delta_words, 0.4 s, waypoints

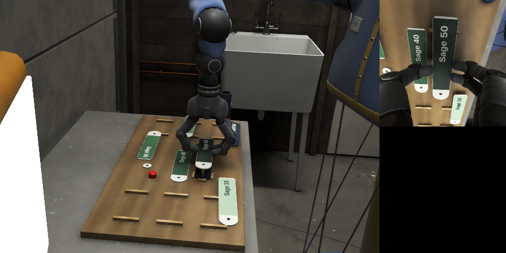R 64 548 1134, 0 100 1, 100 0 -9, 36, tips 0 -31 159, 15 28 160, -15 28 160. Base. Camera 606, 1 38 92, 100 -4 0

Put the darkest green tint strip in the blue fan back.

R down 23 away 1 close 15t500507497i500494498m500494498
